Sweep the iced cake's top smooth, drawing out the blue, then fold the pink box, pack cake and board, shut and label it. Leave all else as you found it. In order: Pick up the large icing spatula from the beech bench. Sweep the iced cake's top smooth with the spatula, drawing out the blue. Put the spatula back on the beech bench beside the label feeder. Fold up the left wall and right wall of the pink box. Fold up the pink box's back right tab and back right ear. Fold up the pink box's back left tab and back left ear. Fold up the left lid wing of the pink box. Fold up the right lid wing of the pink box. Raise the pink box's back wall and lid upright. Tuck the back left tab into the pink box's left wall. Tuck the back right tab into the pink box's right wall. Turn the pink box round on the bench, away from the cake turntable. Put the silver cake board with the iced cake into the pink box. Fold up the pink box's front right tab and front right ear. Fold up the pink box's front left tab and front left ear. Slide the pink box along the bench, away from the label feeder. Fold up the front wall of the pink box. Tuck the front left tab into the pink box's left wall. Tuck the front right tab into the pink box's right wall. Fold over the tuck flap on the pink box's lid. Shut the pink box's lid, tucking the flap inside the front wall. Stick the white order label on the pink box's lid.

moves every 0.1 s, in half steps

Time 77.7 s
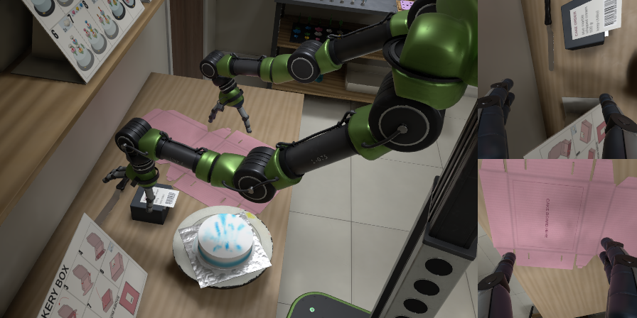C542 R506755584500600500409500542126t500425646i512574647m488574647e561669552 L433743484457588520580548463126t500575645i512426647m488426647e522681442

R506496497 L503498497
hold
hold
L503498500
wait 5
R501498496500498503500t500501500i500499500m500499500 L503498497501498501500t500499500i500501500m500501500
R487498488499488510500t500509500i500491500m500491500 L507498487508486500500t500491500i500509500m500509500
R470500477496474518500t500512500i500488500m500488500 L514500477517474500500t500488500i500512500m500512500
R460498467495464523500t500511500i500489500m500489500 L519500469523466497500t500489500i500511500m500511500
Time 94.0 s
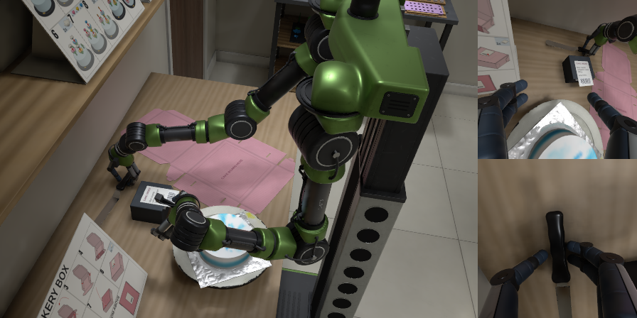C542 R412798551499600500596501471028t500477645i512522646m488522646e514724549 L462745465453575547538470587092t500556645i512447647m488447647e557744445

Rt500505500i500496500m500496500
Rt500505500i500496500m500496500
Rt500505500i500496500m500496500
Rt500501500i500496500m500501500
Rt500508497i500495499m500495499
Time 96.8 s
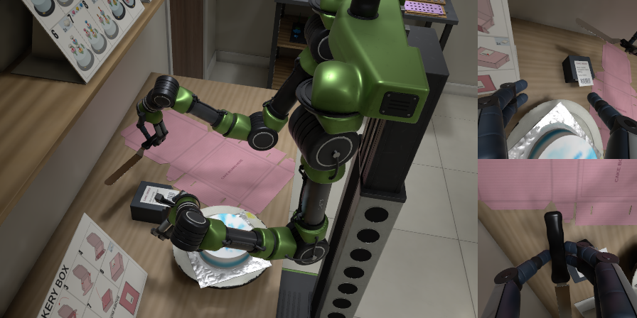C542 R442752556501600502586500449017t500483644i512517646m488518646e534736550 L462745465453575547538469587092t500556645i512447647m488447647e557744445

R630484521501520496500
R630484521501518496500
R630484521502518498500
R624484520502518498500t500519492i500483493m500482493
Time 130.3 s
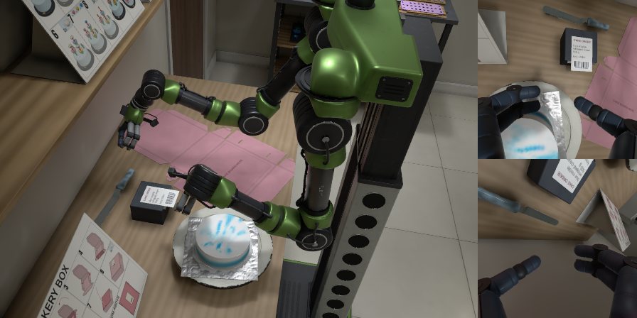C542 R417749539466567434544449426045t500469630i512531630m488530630e525731564 L473751486467592523523484596045t500531629i512469630m488470631e563743456

R511468514431572488500
R514468524430574486500
R514468534430574484500
R520470541429576480500
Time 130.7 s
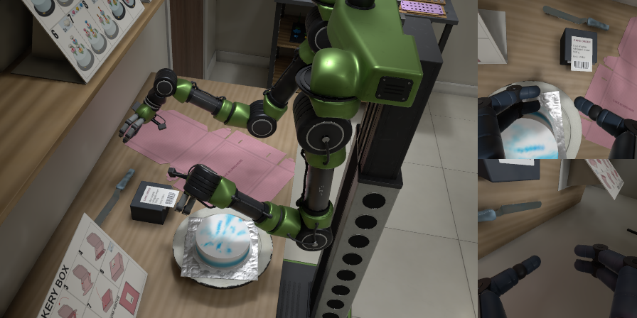C542 R418743542441543432509420441045t500469630i512531630m488530630e534735566 L473751486467592523523484596045t500531629i512469630m488470631e563743456

R523474549429576478500
R530480554428576474500
R535486559430576472500
R543494559429574468500
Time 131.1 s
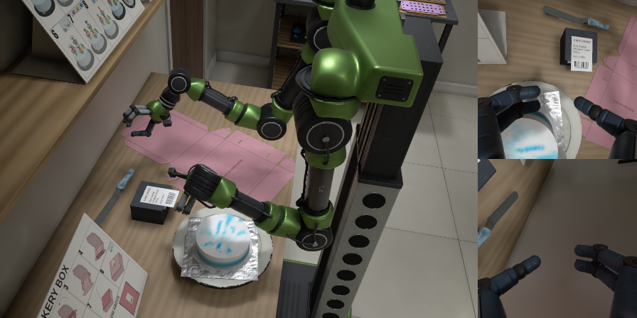C542 R422739551419528449478404481045t500469630i512531630m488530630e543739568 L473751486467592523523484596045t500531629i512469630m488470631e563743456

R549500560431574468500
R557506559433572465500
R563510556434570463500
R570516550436566461500
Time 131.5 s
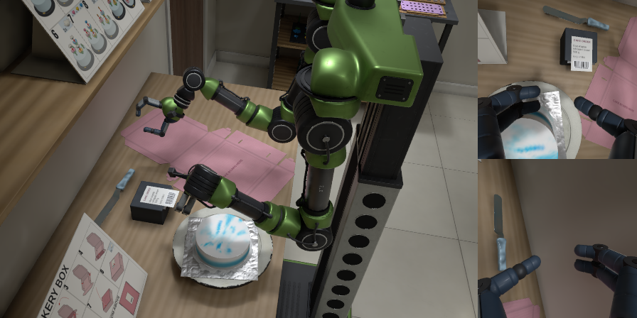C542 R430739562408531475462413532045t500469630i512531630m488530630e553742568 L473751486467592523523484596045t500531629i512469630m488470631e563743456

R577520543440564458500
R582524536442560458500
R587524529444558457500
R589526521445554457500
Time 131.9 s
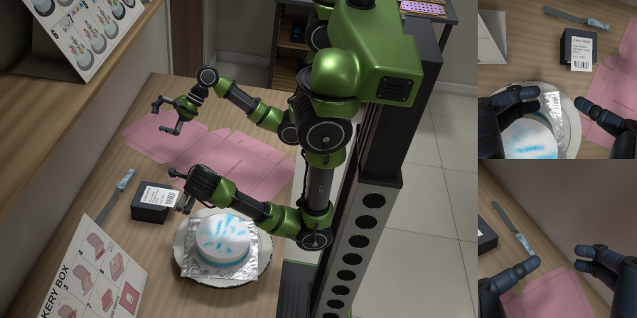C542 R443743569412548494463441571045t500469630i512531630m488530630e562743567 L473751486467592523523484596045t500531629i512469630m488470631e563743456

R590524512447552457500
R591522506452548458500
R589518500456544457500
R588516494458540459500
